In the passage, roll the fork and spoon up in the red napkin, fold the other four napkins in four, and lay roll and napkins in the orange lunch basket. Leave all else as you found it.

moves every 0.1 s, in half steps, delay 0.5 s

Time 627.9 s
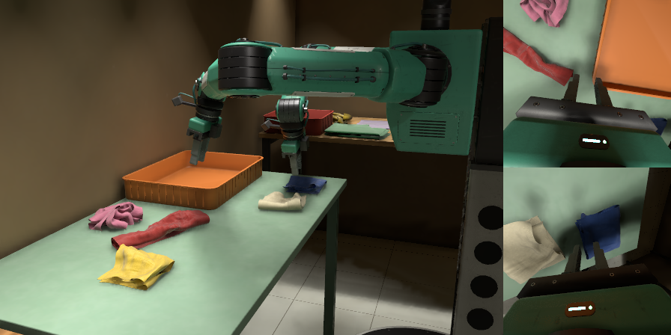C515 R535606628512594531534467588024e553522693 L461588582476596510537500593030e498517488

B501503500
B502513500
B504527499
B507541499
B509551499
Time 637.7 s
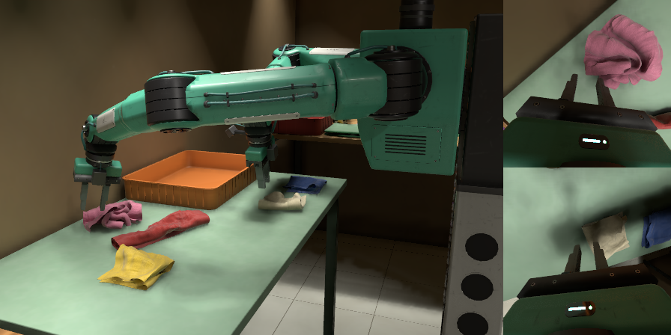C515 R509604584510597524535474590024e531522654 L396610548476597509590518540037e466531474

L502510501492534494500
L502510501492532494500
L502508501492532494500e504510542
L502508501495530493497
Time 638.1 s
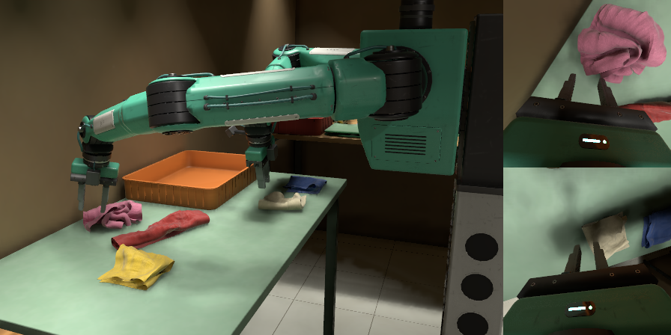C515 R509604584510597524535474590024e531522654 L396611549482598507598517513044e466533478

L502506501496526494510
L504506502496520496500
L502504501497516496500
hold
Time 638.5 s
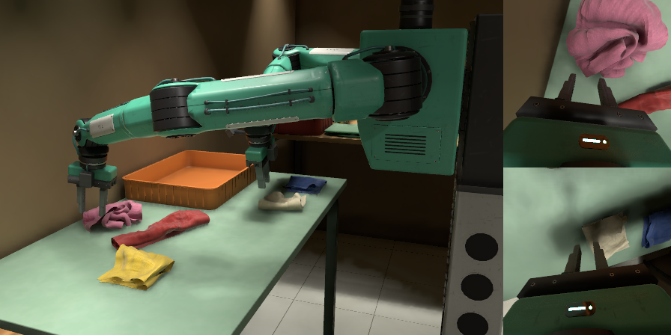C515 R509604584510597524535474590024e531522654 L395614549489599504598512487044e467536484

L503498499498502499500
L504496497497500501496
hold
L503496499502500501496
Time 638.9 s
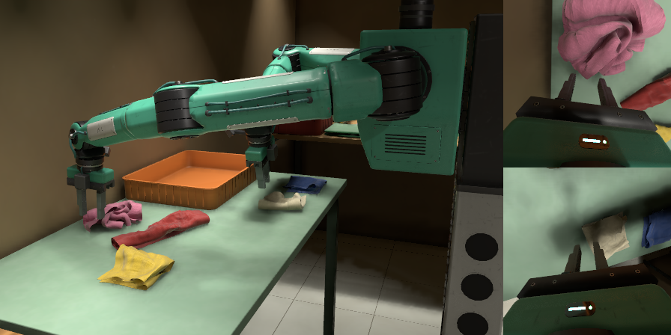C515 R509604584510597524535474590024e531522654 L395616550494600502594506467044e467537489

hold
L503498499500500500500
hold
hold
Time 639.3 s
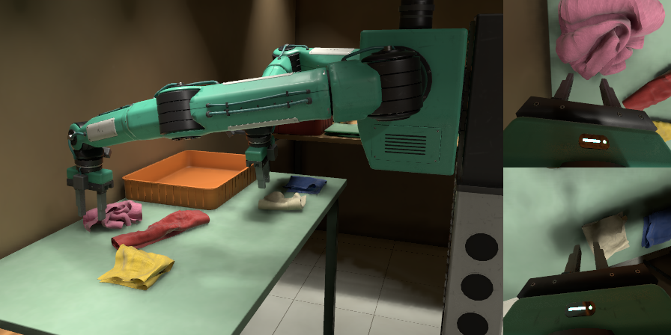C515 R509604584510597524535474590024e531522654 L395617550495600501593505464050e468538491

hold
L505496498500500500497
L504502497500500500497
L503510499
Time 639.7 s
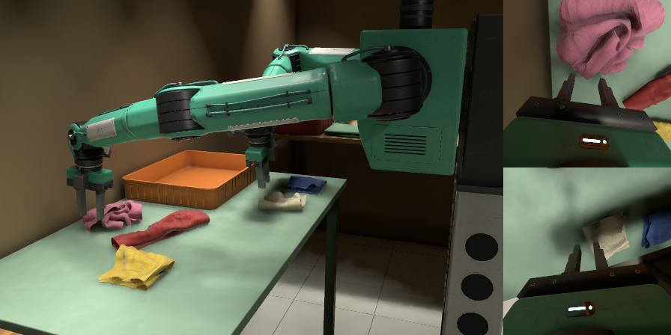C515 R509604584510597524535474590024e531522654 L395616550495600502593505464046e468538491

L502518501
L503522499498500499500
L503522499498500499503
L503518499
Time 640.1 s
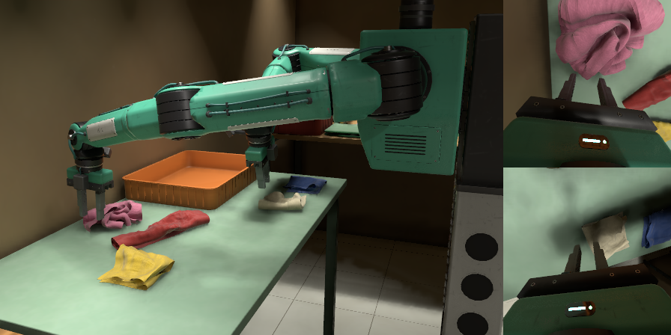C515 R509604584510597524535474590024e531522654 L395616550495600502593505464043e468538491

L503512499500500500500
hold
hold
hold
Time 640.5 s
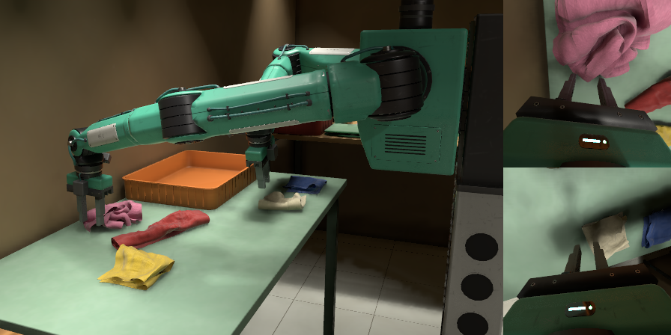C515 R509604584510597524535474590024e531522654 L395621550496600501593504464043e468540493

hold
hold
hold
hold
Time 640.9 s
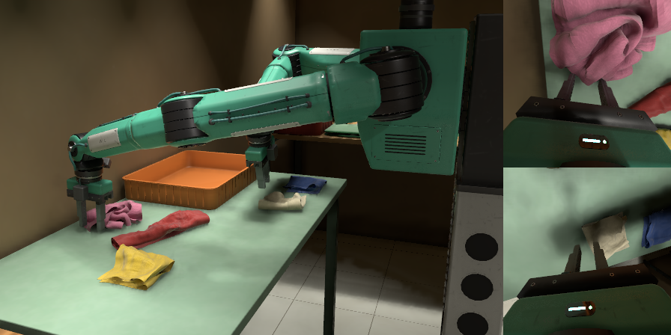C515 R509604584510597524535474590024e531522654 L395624550496600501593504463046e469543496

L505496498
hold
L504496497
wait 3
L505498498501500498500
L505500498499500497500
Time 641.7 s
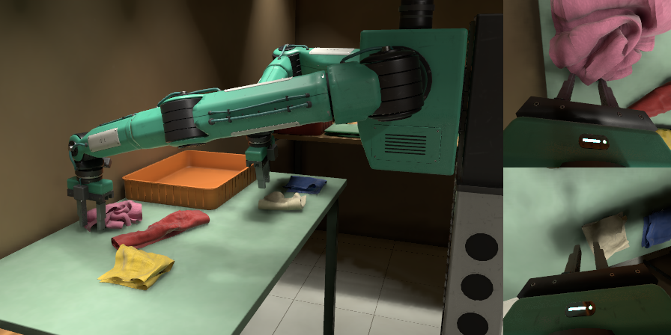C515 R509604584510597524535474590024e531522654 L395623550496600501593504463046e469543495

L505500498497500496500
L504500500
L504500500
L505502498
L505500498500500500496
L505500498
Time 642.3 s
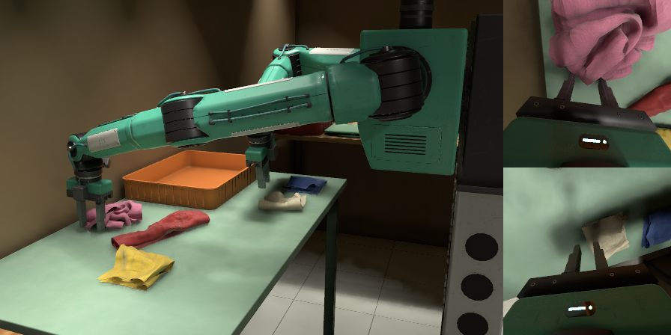C515 R509604584510597524535474590024e531522654 L395624549497600501593503464046e469543496

L505500498500500500496
L505500498
L504500500502500501497
L504500500
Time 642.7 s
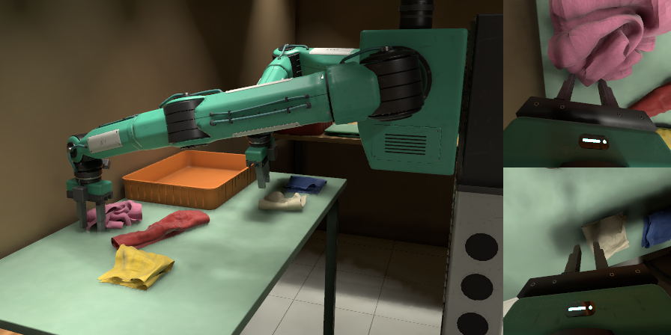C515 R509604584510597524535474590024e531522654 L395625549499600500593501463046e470544498

L505500498
L505502498
L505502498500500500496
hold
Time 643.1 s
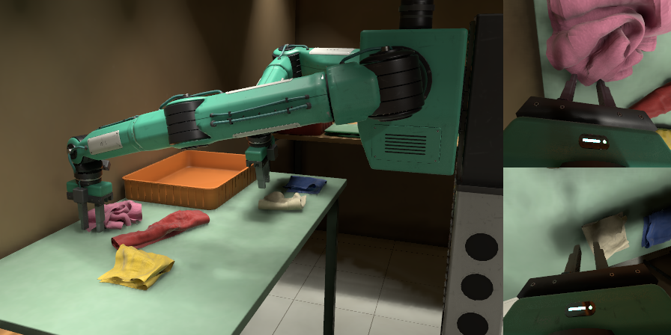C515 R509604584510597524535474590024e531522654 L395625549499600500593501464039e470544499

L506500496498500499497
hold
hold
L505502498
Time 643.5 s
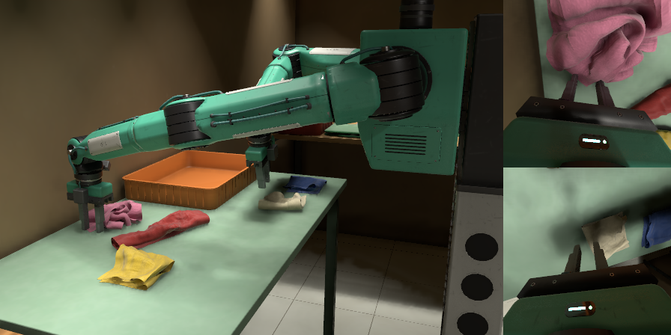C515 R509604584510597524535474590024e531522654 L395626549498600501593502464036e470545498

L506502496500500500496
L508500497
L506500496500500500496
hold
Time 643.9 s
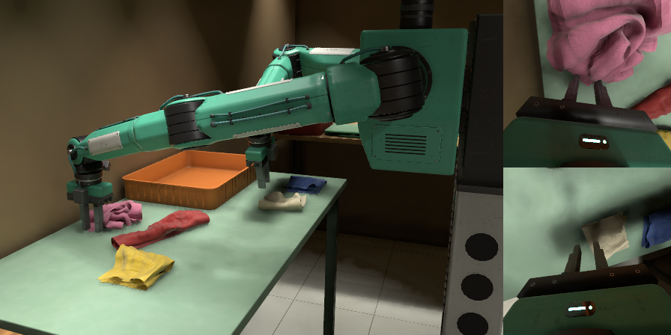C515 R509604584510597524535474590024e531522654 L395626549499600501593502464029e470545499

L506502496
hold
L506500496498500499496
hold
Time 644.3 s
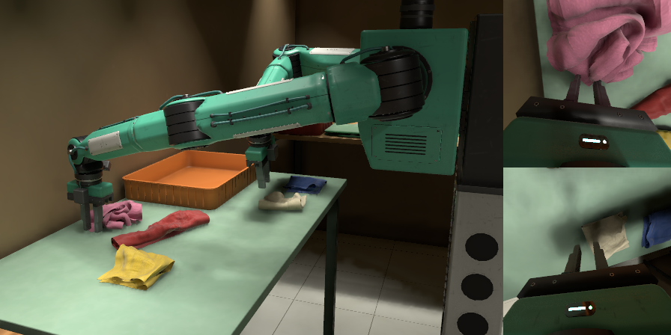C515 R509604584510597524535474590024e531522654 L395626549498600501593502464025e470544498

L505502498500500500496
hold
L506500496
hold
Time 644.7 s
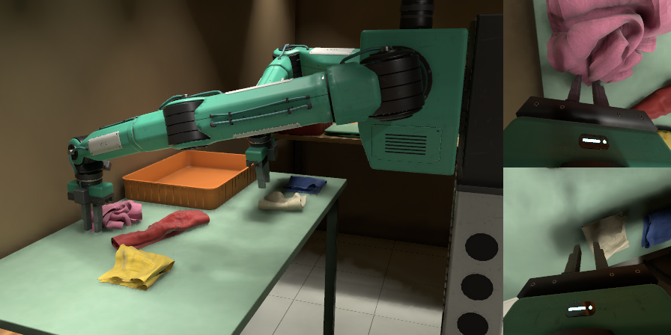C515 R509604584510597524535474590024e531522654 L395626549498600501593502464021e470544497

L505502498498500499496
L506502496
L506500496500500500497
hold
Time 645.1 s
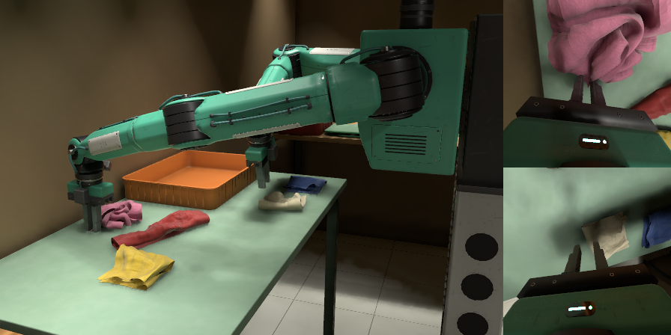C515 R509604584510597524535474590024e531522654 L395626549498600501593502463014e470544497

L504502497500500500505
hold
L505500498498498499497
hold
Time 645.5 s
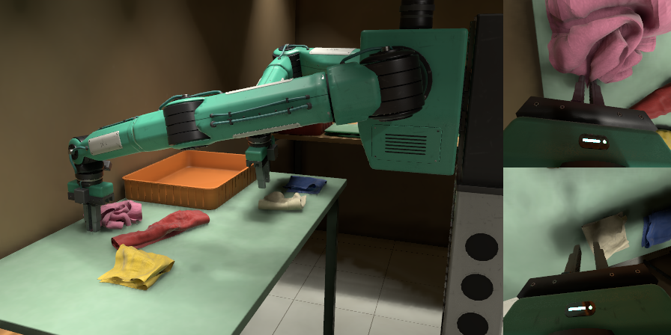C515 R509604584510597524535474590024e531522654 L395626549498600500593502463009e470544497

L505502498500500500500
L505502498500500500505
L504500496500500500505
hold
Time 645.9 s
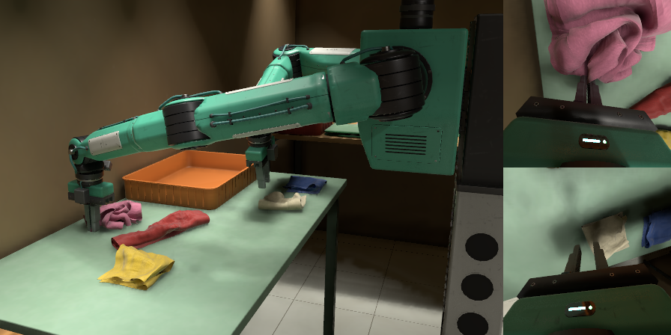C515 R509604584510597524535474590024e531522654 L396626549498600501593502463003e470544497

L504502497
hold
L505500498
hold
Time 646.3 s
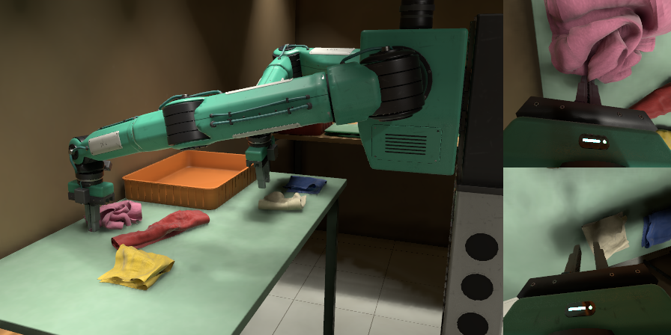C515 R509604584510597524535474590024e531522654 L396626549498600500593502464002e470544497

hold
L504502497
hold
hold
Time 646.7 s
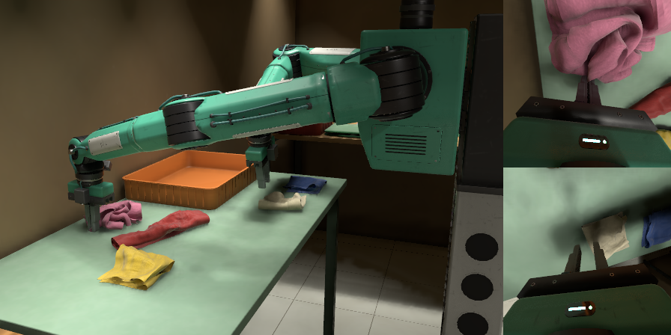C515 R509604584510597524535474590024e531522654 L396626549498600500593502464002e470544497

L511470501506500505500
L518436504515500510500
L522412504522500513500
L526408506522502513500e491454409
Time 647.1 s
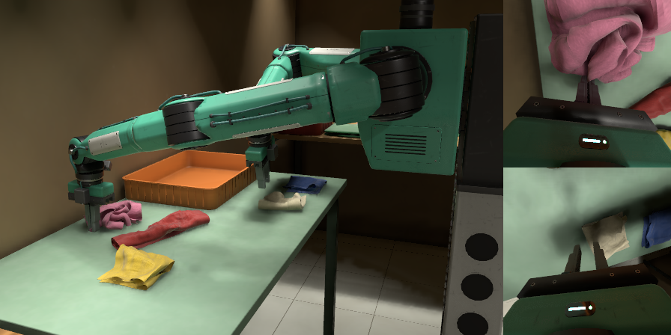C515 R509604584510597524535474590024e531522654 L396626549498600500593502464002e470544497

L525410508522504515500e497458420
L523412512523504516500e503464426
L524414510523504516500e508470430
L525412508523504516500e510474436
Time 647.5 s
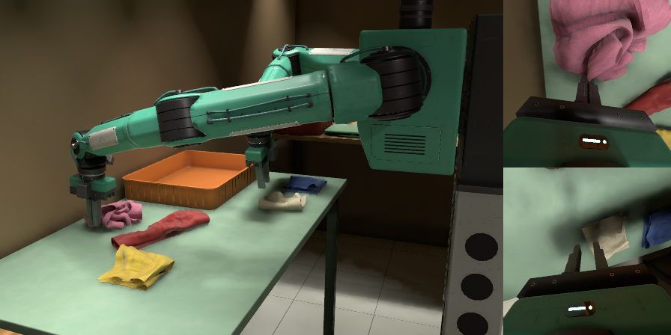C515 R509604584510597524535474590024e531522654 L397622550496600503593505464002e467540486

L526414506523506516500e510478440
L524414505522506515500
L527414504521506512500
L529412501520508510500
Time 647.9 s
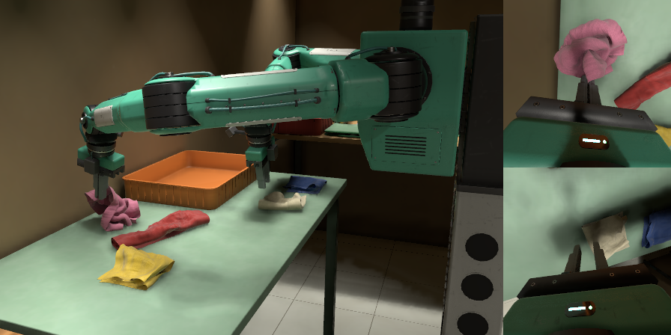C515 R509604584510597524535474590024e531522654 L402601552484596522590523464002e466531467

L529414496519508507500e515480456
L529410494517508506500
L530404493515508505500
L533402492514508503500
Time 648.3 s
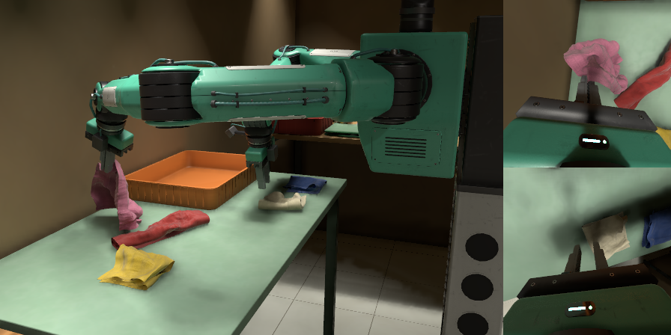C515 R509604584510597524535474590024e531523654 L407583553474589538586540467002e469525452

L534400490514508503500
L535402488514508503500e513480473
L538410487513508502500e517476470
L540422486513508500500
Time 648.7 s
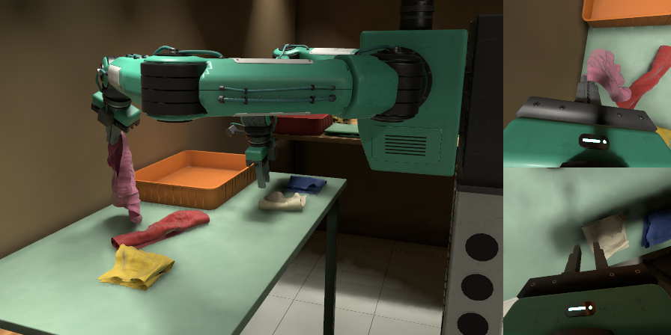C515 R509604584510597524535474590024e531522654 L413564552471580552581550468002e472520442

L543438485512508499500
L546454485510508498500
L557474479509506495500
L567488473507506490500
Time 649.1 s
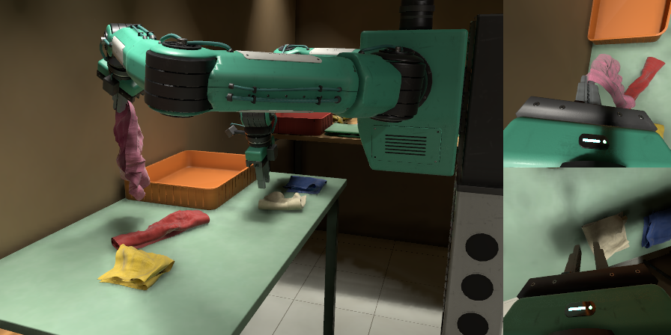C515 R509604584510597524535474590024e531522654 L419543550472574562578555470002e476516434

L581494466503508481500e528502458
L592494463502508474500
L600496460500506469500
L604498457497504465500
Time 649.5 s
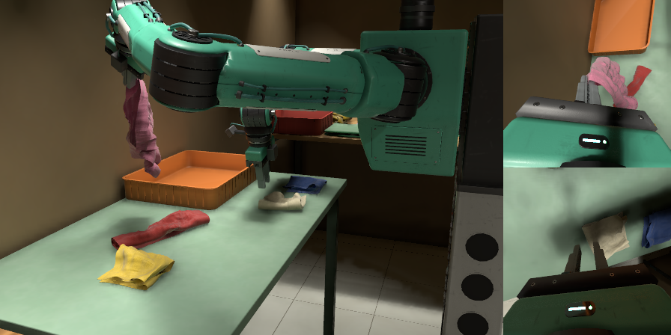C515 R509604584510597524535474590024e531522654 L428529546477568569577557470002e480514427

L601498458496504467500
L595498462495504469500e530502466
L578498469498504472500e528498471
L561496476497502479500
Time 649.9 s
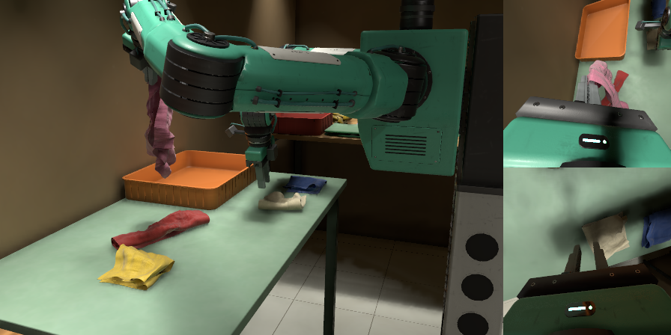C515 R509604584510597524535474590024e531522654 L444527539488568573582548468002e486515417

L535498488497502487500
hold
hold
hold
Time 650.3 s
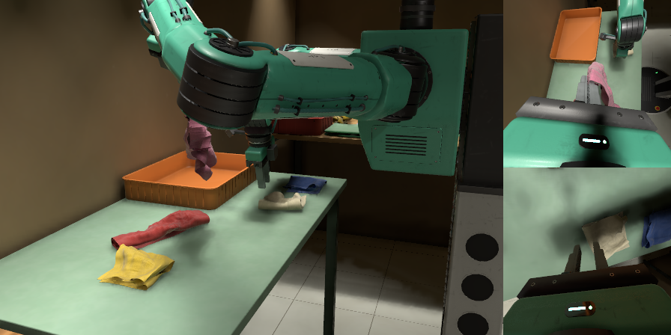C515 R509604584510597524535474590024e531522654 L465527529506570571590527466002e493516408

hold
hold
L504500502
hold
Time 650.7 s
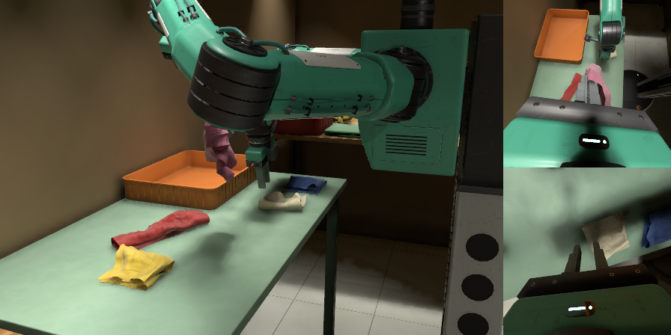C515 R509604584510597524535474590024e531522654 L473527526514570570592518464002e496516405

hold
hold
hold
hold
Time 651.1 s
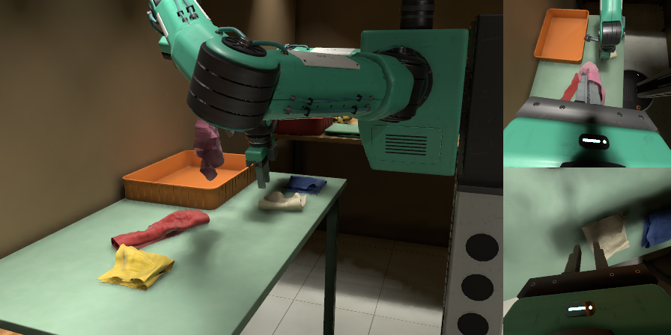C515 R509604584510597524535474590024e531522654 L472527526514570570592517464002e496516405

hold
hold
hold
hold
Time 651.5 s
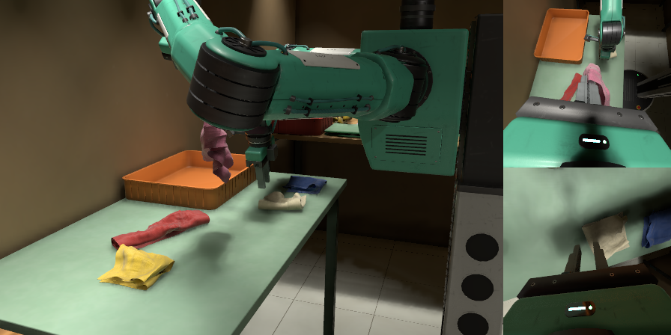C515 R509604584510597524535474590024e531522654 L473527526514570570592517464002e496516405

hold
hold
hold
hold
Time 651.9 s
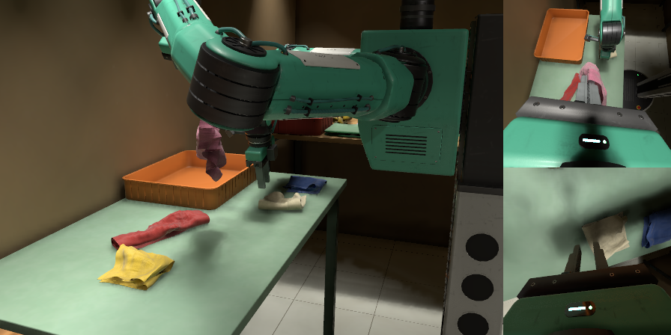C515 R509604584510597524535474590024e531522654 L473527526514570570592517464002e496516405

hold
hold
hold
hold
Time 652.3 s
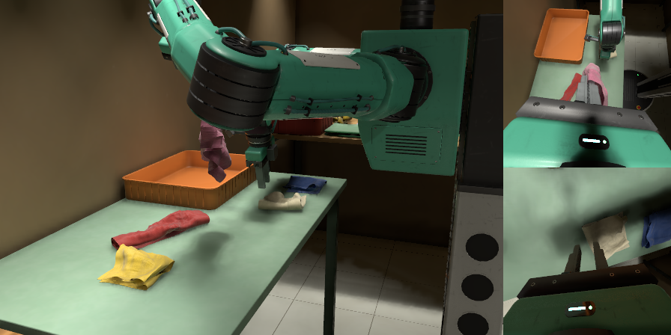C515 R509604584510597524535474590024e531522654 L473527526514570570592517464002e496516405

hold
hold
hold
hold
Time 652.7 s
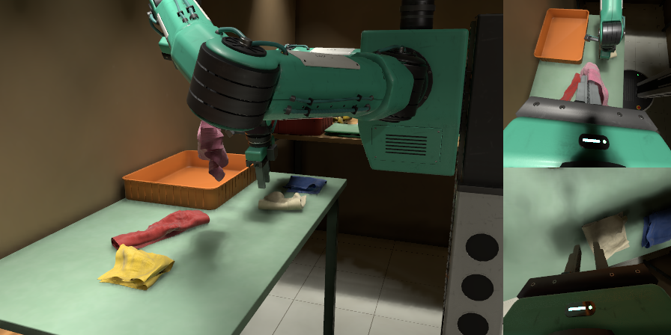C515 R509604584510597524535474590024e531522654 L473527526514570570592517464002e496516405

hold
hold
hold
hold
